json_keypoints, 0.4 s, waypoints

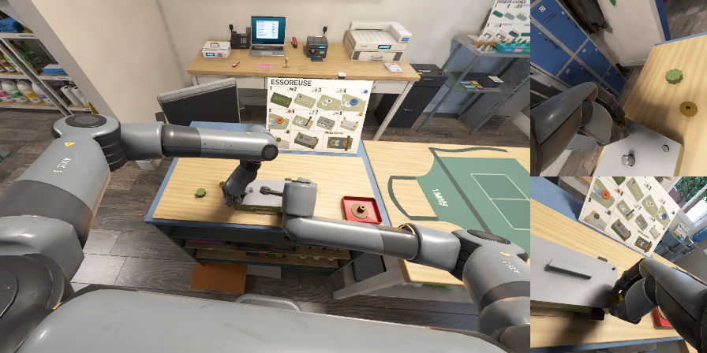R 453 -66 82, 0 1 -100, 93 -37 0, 17, tips 16 29 123, 25 62 125, 6 62 124, -14 42 57. L 445 136 82, -1 -1 -100, 84 -55 0, 17, tips 17 -29 124, 25 -62 125, 6 -62 124, -14 -43 57. Base. Head 6 53. Camera 124 7 643, 60 6 -80, 10 -99 0
{"right": {"points": [452.3, -67.0, 202.3, 435.3, -59.2, 82.3, 469.8, -72.7, 82.3], "thumb": [16.2, 28.5, 123.2], "index": [24.9, 62.2, 125.2], "middle": [5.6, 61.8, 124.4], "ring": [-13.5, 42.3, 56.7]}, "left": {"points": [446.2, 137.1, 202.4, 460.9, 126.3, 82.3, 430.0, 146.6, 82.4], "thumb": [17.1, -28.8, 123.8], "index": [24.9, -62.3, 125.1], "middle": [5.6, -62.3, 124.4], "ring": [-13.6, -42.9, 56.7]}, "base": [0.0, 0.0, 0.000], "head": [0.105, 0.927]}

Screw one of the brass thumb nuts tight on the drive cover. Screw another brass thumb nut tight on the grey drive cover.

{"right": {"points": [451.9, -65.7, 202.7, 434.4, -58.4, 82.7, 469.8, -71.9, 82.7], "thumb": [16.1, 27.5, 123.4], "index": [24.9, 63.4, 125.1], "middle": [5.6, 63.0, 124.6], "ring": [-13.3, 42.0, 56.9]}, "left": {"points": [446.2, 138.0, 202.3, 461.6, 127.0, 82.2, 429.2, 147.7, 82.3], "thumb": [17.1, -27.4, 124.0], "index": [24.9, -63.6, 125.2], "middle": [5.6, -63.4, 124.3], "ring": [-13.5, -43.0, 56.7]}, "base": [0.1, 0.0, 0.000]}
